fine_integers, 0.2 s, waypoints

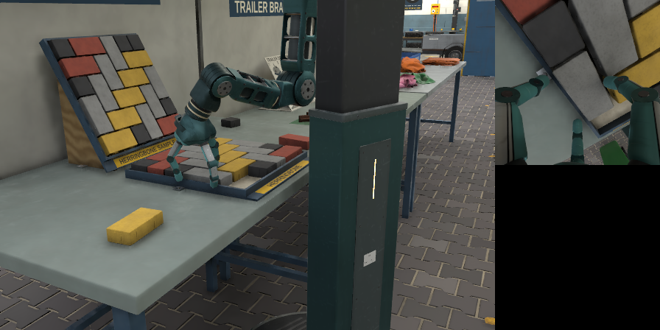R 115 305 42, 6 -15 -99, -60 -79 9, 99, tips 0 -58 152, 47 27 152, -52 30 152. Base. Camera -874 904 414, 77 -57 -29, -60 -80 -2
11503,30499,4193,28559,-9485,1593,9920,0,-5838,15249,4743,2738,15238,-5245,3028,15237,0,0,0

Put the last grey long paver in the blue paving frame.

10724,32059,7027,28493,-9553,1729,9952,0,-5782,15250,5069,2942,15249,-5029,2913,15222,-2,0,-3
